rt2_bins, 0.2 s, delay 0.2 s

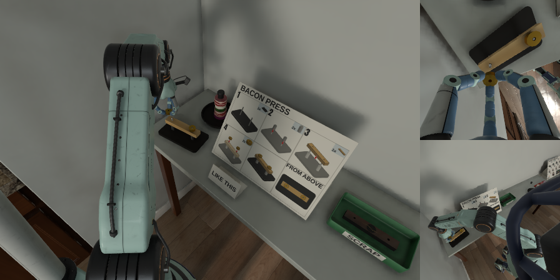R 536 288 123, 0 -1 -100, -96 -29 0, 22, tips 0 -19 146, 17 10 146, -16 9 146. Base. Camera -71 -189 811, 59 29 -76, 43 -90 -1

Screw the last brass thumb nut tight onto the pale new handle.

0 128 128 128 128 128 129 242 128 128 128 128 128 128 128 128 128 128 128 128
